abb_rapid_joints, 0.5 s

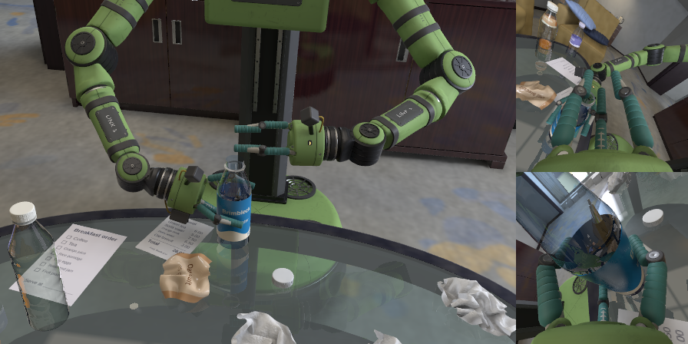R joints 44 32 -87 66 -18 46 -123, 443 5 72, 1 97 -26, 100 -1 0, 85. L joints 31 42 -58 95 -29 38 -46, 450 -4 228, 16 -99 0, -49 -8 87, 32. Torso joints 536. Camera 1234 90 666, -84 -6 -54, -11 99 5
T_ROB_R: MoveAbsJ [43.9,31.9,-86.7,66.1,-17.9,46.0,-123.1], vmax, fine, tool0;
T_ROB_R: g_MoveTo 84.9;
T_ROB_L: MoveAbsJ [30.5,41.8,-58.4,95.0,-29.1,37.5,-45.9], vmax, fine, tool0;
T_ROB_L: g_MoveTo 32.0;
Set_torso [535.6];

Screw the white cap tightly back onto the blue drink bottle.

T_ROB_R: MoveAbsJ [43.9,31.8,-86.7,65.9,-17.9,46.2,-123.2], vmax, fine, tool0;
T_ROB_R: g_MoveTo 79.1;
T_ROB_L: MoveAbsJ [53.0,54.6,-78.2,99.8,-38.3,33.6,-5.8], vmax, fine, tool0;
